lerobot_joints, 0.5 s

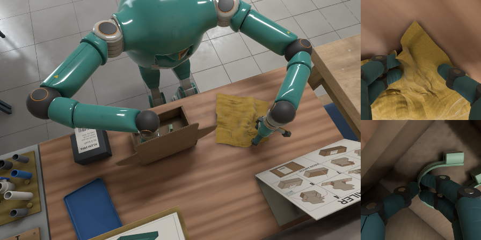R joints 123 76 -83 117 -84 87 107, 483 -210 809, 4 -9 -100, -77 63 -9, 0, tips 0 -10 146, 12 8 146, -12 5 145. L joints 102 63 -55 91 -94 100 0, 573 215 796, -1 0 -100, 64 -77 0, 44, tips 0 30 144, 12 -30 145, -12 -32 145. Torso joints 305. Base. Camera 715 -179 1646, -33 13 -93, 33 94 1
{"right_j1.pos": 122.7, "right_j2.pos": 75.9, "right_j3.pos": -83.3, "right_j4.pos": 116.6, "right_j5.pos": -84.4, "right_j6.pos": 86.9, "right_j7.pos": 106.9, "right_grip.pos": 0, "right_thumb_x.pos": 0.0, "right_thumb_y.pos": -9.9, "right_thumb_z.pos": 145.6, "right_index_x.pos": 11.5, "right_index_y.pos": 7.8, "right_index_z.pos": 146.0, "right_middle_x.pos": -11.5, "right_middle_y.pos": 4.8, "right_middle_z.pos": 144.8, "left_j1.pos": 102.0, "left_j2.pos": 63.3, "left_j3.pos": -55.0, "left_j4.pos": 91.1, "left_j5.pos": -93.5, "left_j6.pos": 99.7, "left_j7.pos": -0.4, "left_grip.pos": 35, "left_thumb_x.pos": 0.0, "left_thumb_y.pos": 30.3, "left_thumb_z.pos": 144.2, "left_index_x.pos": 11.5, "left_index_y.pos": -30.0, "left_index_z.pos": 145.2, "left_middle_x.pos": -11.5, "left_middle_y.pos": -32.4, "left_middle_z.pos": 145.3, "t1.pos": 304.5, "forward.pos": 0.0, "left.pos": 0.0, "turn_left.pos": 0.0}

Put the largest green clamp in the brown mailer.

{"right_j1.pos": 122.2, "right_j2.pos": 75.5, "right_j3.pos": -83.5, "right_j4.pos": 116.4, "right_j5.pos": -84.9, "right_j6.pos": 86.5, "right_j7.pos": 107.0, "right_grip.pos": 6, "right_thumb_x.pos": 0.0, "right_thumb_y.pos": -15.3, "right_thumb_z.pos": 145.5, "right_index_x.pos": 11.5, "right_index_y.pos": 12.3, "right_index_z.pos": 145.9, "right_middle_x.pos": -11.5, "right_middle_y.pos": 9.4, "right_middle_z.pos": 144.8, "left_j1.pos": 100.6, "left_j2.pos": 63.2, "left_j3.pos": -55.4, "left_j4.pos": 90.8, "left_j5.pos": -94.1, "left_j6.pos": 98.0, "left_j7.pos": -1.0, "left_grip.pos": 38, "left_thumb_x.pos": 0.0, "left_thumb_y.pos": 33.2, "left_thumb_z.pos": 145.0, "left_index_x.pos": 11.5, "left_index_y.pos": -30.8, "left_index_z.pos": 146.3, "left_middle_x.pos": -11.5, "left_middle_y.pos": -31.3, "left_middle_z.pos": 146.5, "t1.pos": 304.0, "forward.pos": 0.1, "left.pos": 0.1, "turn_left.pos": 0.0}
